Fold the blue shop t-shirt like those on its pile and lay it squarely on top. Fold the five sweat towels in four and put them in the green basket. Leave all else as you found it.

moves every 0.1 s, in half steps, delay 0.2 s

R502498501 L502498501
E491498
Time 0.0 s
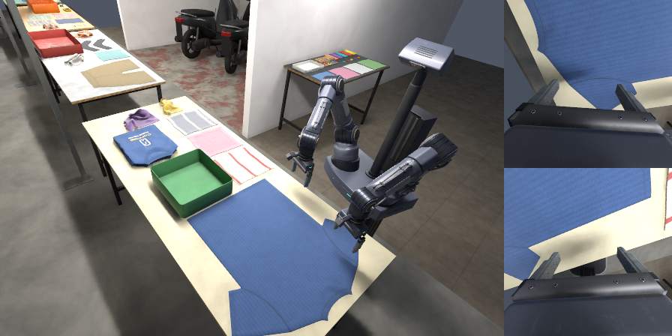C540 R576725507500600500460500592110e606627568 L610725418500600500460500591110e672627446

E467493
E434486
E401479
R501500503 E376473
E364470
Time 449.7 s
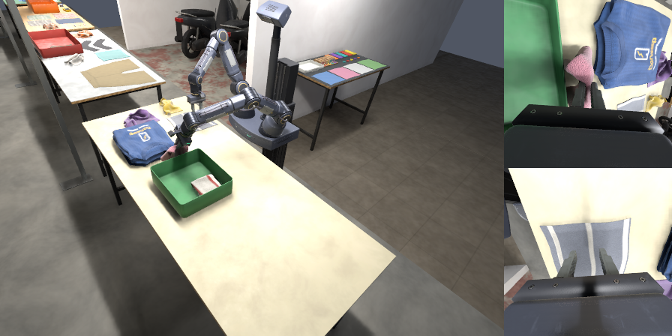C540 R425730662500600500423500436043e458623716 L414725557455586526451453573011e509655574

L533506475512502502500
L532508474512502502500
L532510474512502502500
L529508477512500502500
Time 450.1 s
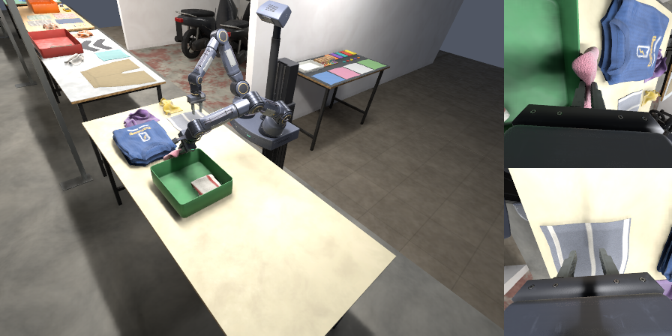C540 R425730662500600500423500436043e458623716 L420726551455583533453446570011e513657568

L526506480510500500500
L519504487
L512502492503500500500
L507500498
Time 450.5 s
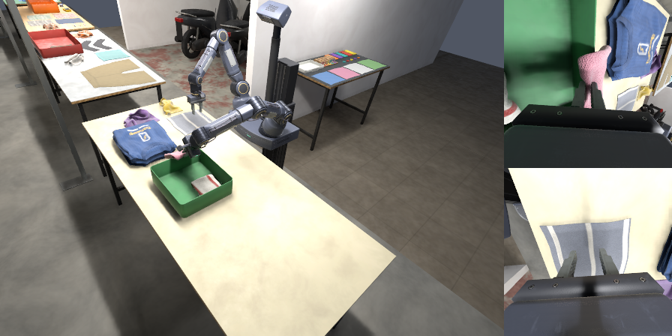C540 R425730662500600500423500436043e458623716 L426729546454579541454440565011e517661563

hold
hold
hold
hold
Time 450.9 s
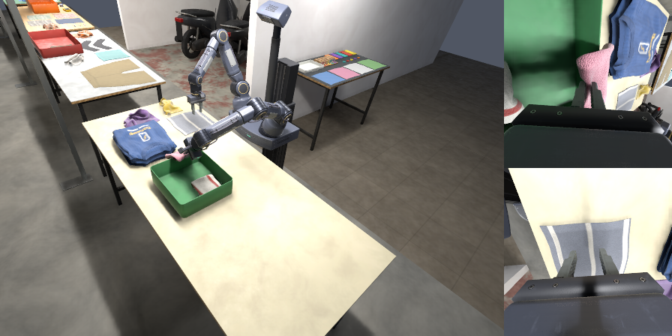C540 R425730662500600500423500436043e458623715 L427729545454579542454439565011e517662562

hold
hold
hold
hold
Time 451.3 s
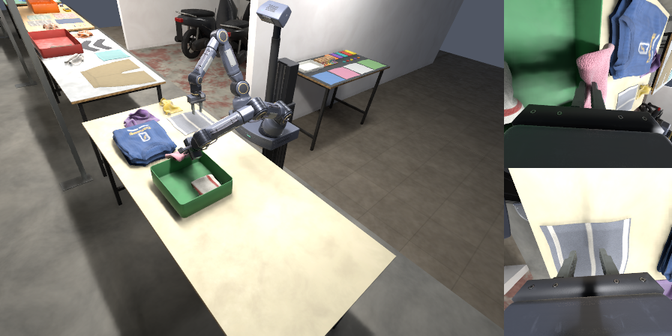C540 R425730662500600500423500436043e458623715 L427729545454579542454439565011e517662562

hold
hold
hold
hold
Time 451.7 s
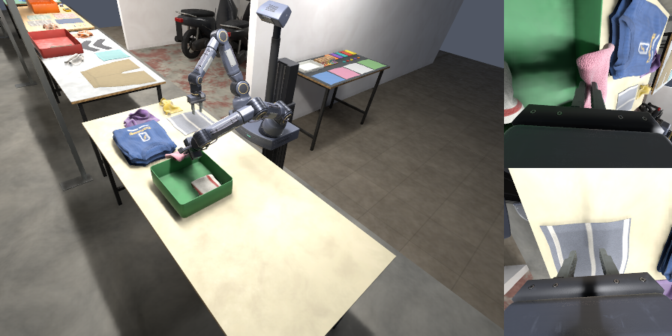C540 R425730662500600500423500436043e458623715 L427729545454579542454439565011e517661562

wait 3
L504498501500502500500
L507500501
L512500502501504498500
L516500503503506497500
L520502504503508497500
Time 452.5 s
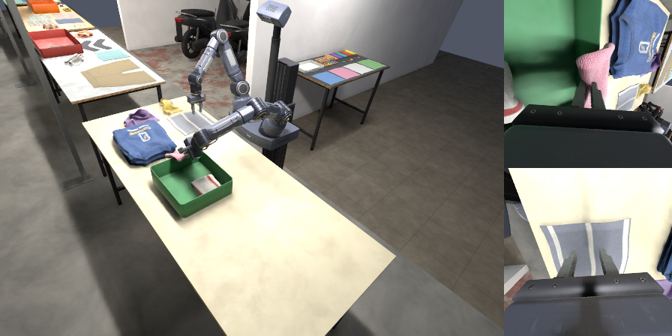C540 R425730662500600500423500436043e458623715 L428729545455579542455439565011e518662562

L523504503503510497500
L522502502503510497500
L517502501503506497500
L513502503501504498500
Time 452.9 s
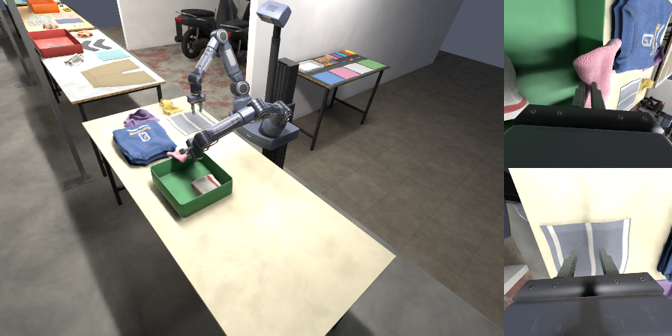C540 R425730662500600500423500436043e458623715 L432730546459579546457439567011e518662561

L510500503501504498500
L506498502
hold
hold
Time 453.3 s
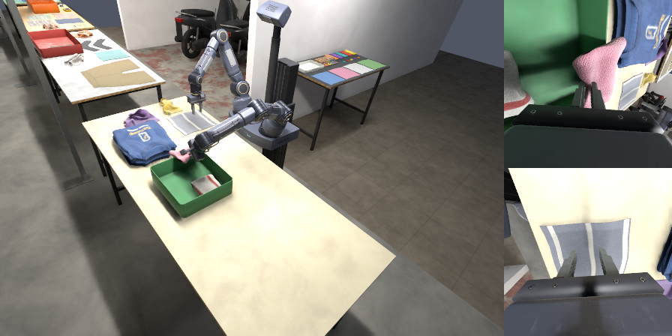C540 R425730662500600500423500436043e458623715 L434731546462579548458439567011e518663561

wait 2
L502490501497498500500
L502478501496498499500
L499458504491496498500
L496442507487492497500
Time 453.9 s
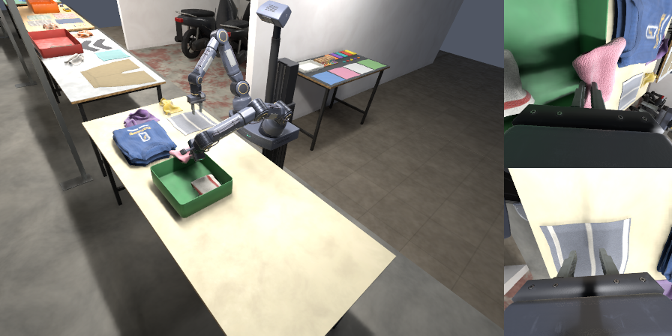C540 R425730662500600500423500436043e458623715 L434729546462579547458440568011e519662561

L494430513481490495500
L493424518478488495500
L492430529477488494500
L491438542478490489500
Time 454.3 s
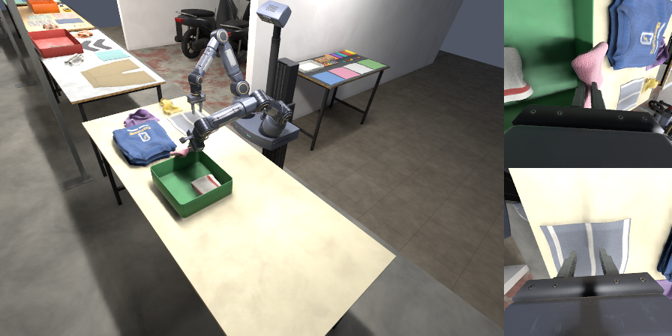C540 R425730662500600500423500436043e458623716 L433717548462585536452448571011e520653566

L496452559480494486500
L502460574484496485500
L507470580487498487500
L511480579490498487500
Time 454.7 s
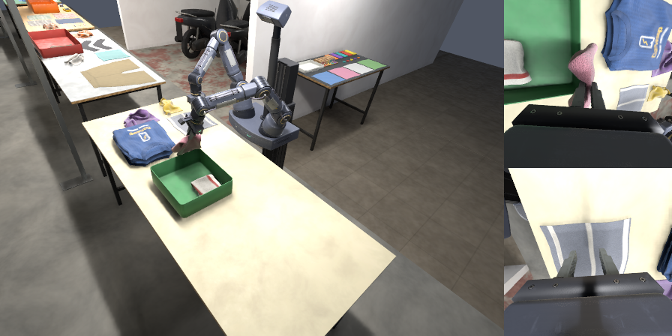C540 R425730662500600500423500436043e458623715 L431705558467592520444464575011e520641578

L514488581490498487500
L518496582492498488500
L521500585493500489500
L524506582496500489500
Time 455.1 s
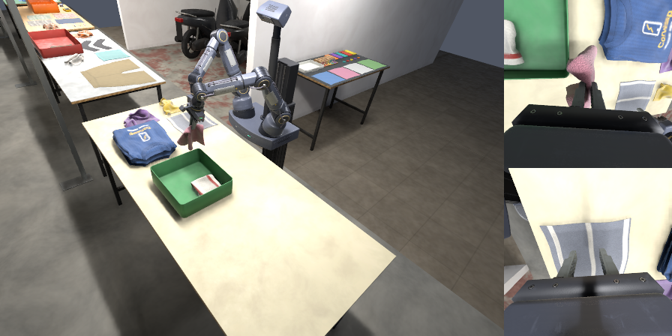C540 R425730662500600500423500436043e458623715 L433702575476596513440475576011e521633589

L526510578496500489500
L529512581498500490500
L532514581498500490500
L533516576498500490500
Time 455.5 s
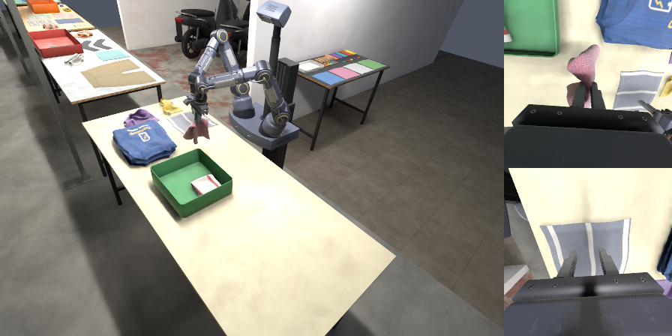C540 R425730662500600500423500436043e458623715 L438704592484598509438483577011e523628597

L536520576498500490500
L540522574498500490500
L544524570495498491500
L546528566495498491500
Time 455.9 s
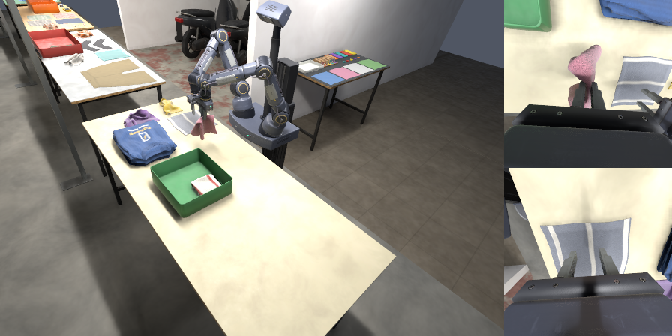C540 R425730662500600500423500436043e458623715 L444708609491599507437489577010e524625603

L547534562495500491500
L545540555495500493500
L540544546495500496500
L536542535495500496500
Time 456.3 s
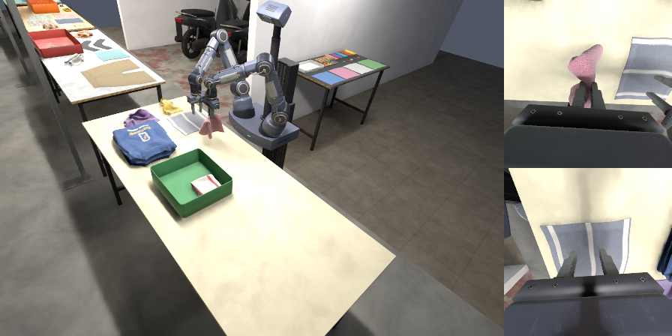C540 R425730662500600500423500436043e458623715 L454715623498600503436496577010e525623609

L526530522
L520520514498500499500
hold
hold
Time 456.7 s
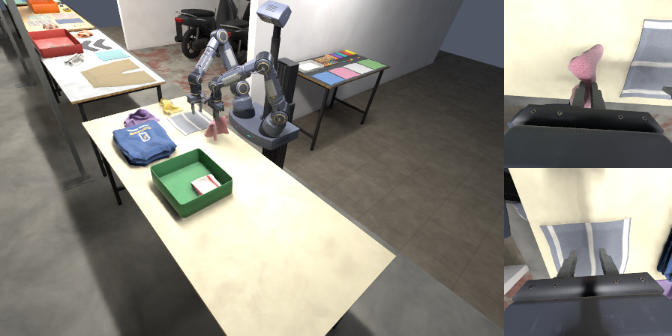C540 R425730662500600500423500436043e457623715 L460723629500600500436499577010e525622613

hold
hold
hold
hold
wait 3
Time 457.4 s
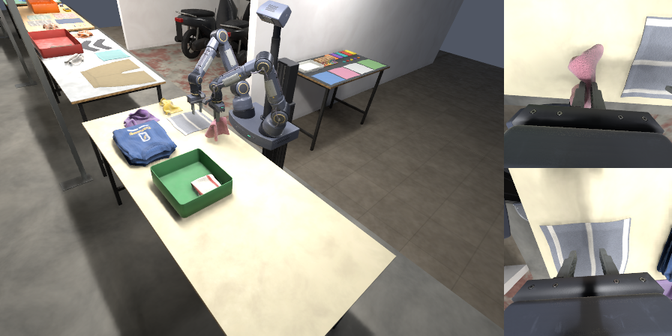C540 R425730662500600500423500436043e457623715 L460723630500600500436500577010e525622614

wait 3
L502504501
L502508501502500501500
L502514501505500504500
L503520500508500506500
L503528500511500509500
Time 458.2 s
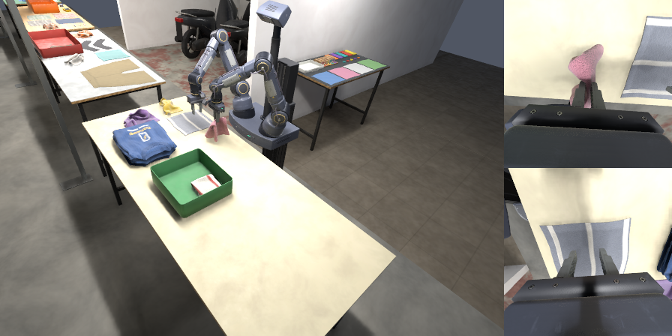C540 R425730662500600500423500436043e458623715 L460725630499600501436499577010e524623614

L503532500512500510500
L504532498513500513500
L507530495515500513500
L510526490515500513500
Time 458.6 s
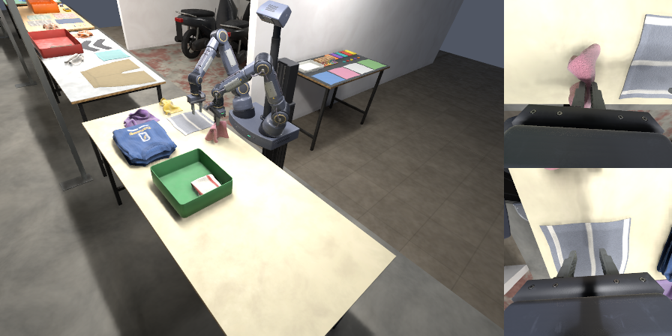C540 R425730662500600500423500436043e457623715 L460730630494600508436490576010e524623611

L513524487515500513500
L514520486514500511500
L515520484514500511500
L515520484512500510500
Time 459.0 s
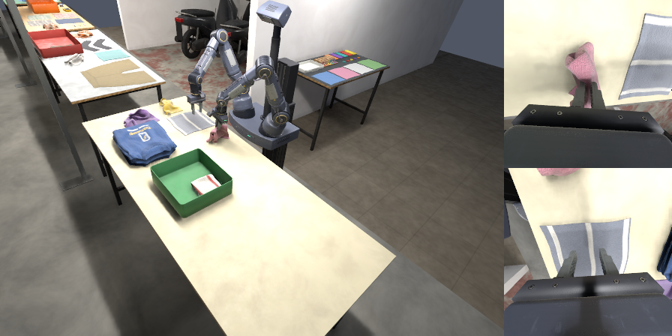C540 R425730662500600500423500436043e458623715 L462737628484597519438475574010e525624604

L515522484512500510500
L515522484511500509500
L517520483511500509500
L517520483511500509500
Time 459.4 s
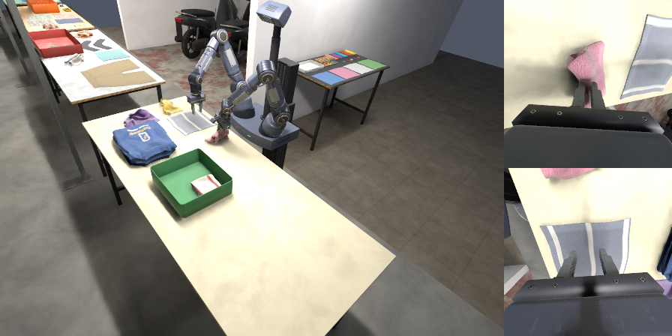C540 R425730662500600500423500436043e458623715 L465741625477594527440465572010e527627595

L517520483509500508500
L517520483509500508500
L515518484509500508500
L514516483509500508500
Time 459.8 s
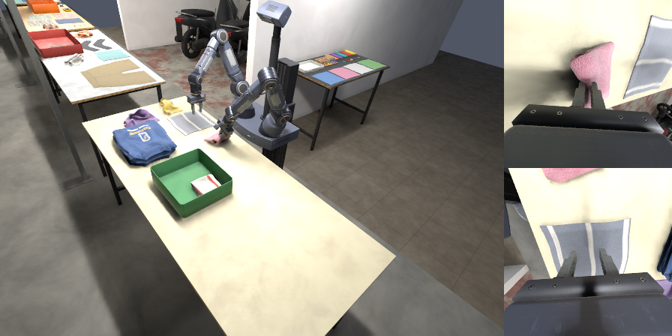C540 R425730662500600500423500436043e458623715 L468746621472590534442456569010e530631584

L513514485508500506500
L512510489506500505500
L508506494
L504502498
